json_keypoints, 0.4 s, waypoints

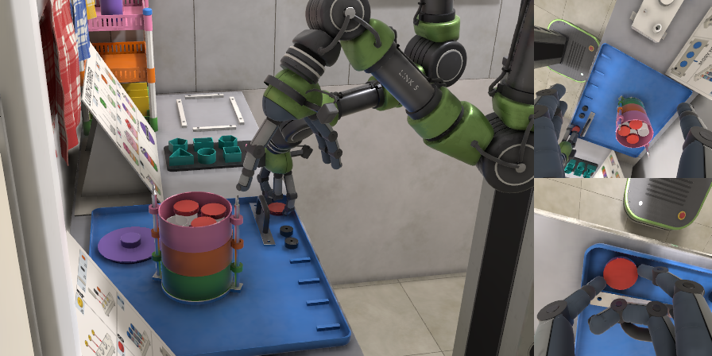R 373 -203 22, -1 3 -100, -33 94 3, 16, tips 0 -31 146, 12 27 148, -12 -22 98. L 441 199 306, 0 0 -100, 93 37 0, 126, tips 0 79 143, 12 -78 144, -12 -79 144. Base. Camera 660 1103 761, -18 -87 -45, -98 19 2
{"right": {"points": [374.5, -206.0, 142.0, 379.2, -219.8, 21.6, 367.6, -186.1, 22.5], "thumb": [0.0, -30.5, 145.9], "index": [11.5, 26.6, 147.9], "middle": [-11.5, -22.1, 97.7]}, "left": {"points": [440.8, 198.8, 426.1, 508.5, 226.0, 306.0, 373.0, 171.5, 306.1], "thumb": [0.0, 79.3, 143.2], "index": [11.5, -78.1, 144.1], "middle": [-11.5, -78.8, 144.4]}, "base": [0.0, 0.0, 0.000]}

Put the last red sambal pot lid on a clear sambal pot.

{"right": {"points": [387.3, -213.5, 197.7, 391.0, -225.2, 77.3, 381.1, -194.8, 78.3], "thumb": [0.0, -28.0, 145.6], "index": [11.5, 23.7, 147.0], "middle": [-11.5, -22.2, 98.0]}, "left": {"points": [440.7, 199.0, 426.1, 508.5, 226.1, 306.1, 372.9, 171.6, 306.2], "thumb": [0.0, 79.6, 143.1], "index": [11.5, -79.0, 144.2], "middle": [-11.5, -79.0, 144.2]}}
